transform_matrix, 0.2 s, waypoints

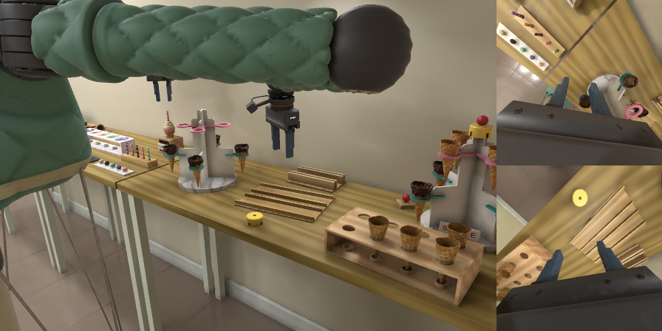R 632 -293 231, 5 4 -100, 30 95 5, 65. L 672 413 304, -1 0 -100, 64 -77 -1, 39. Base. Camera -132 -1004 555, 63 71 -33, 74 -67 -4
right matrix: -0.953 0.299 0.052 0.632 0.301 0.953 0.038 -0.293 -0.038 0.052 -0.998 0.231; gripper: 0.065
left matrix: 0.771 0.637 -0.006 0.672 0.637 -0.771 0.003 0.413 -0.003 -0.006 -1.000 0.304; gripper: 0.039
base: 0.000 0.000 0.000

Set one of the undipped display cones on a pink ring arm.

right matrix: -0.894 0.445 0.045 0.631 0.446 0.894 0.031 -0.359 -0.026 0.047 -0.999 0.217
left matrix: 0.771 0.637 -0.006 0.672 0.637 -0.771 0.002 0.413 -0.003 -0.006 -1.000 0.304
base: 0.000 0.000 -0.001
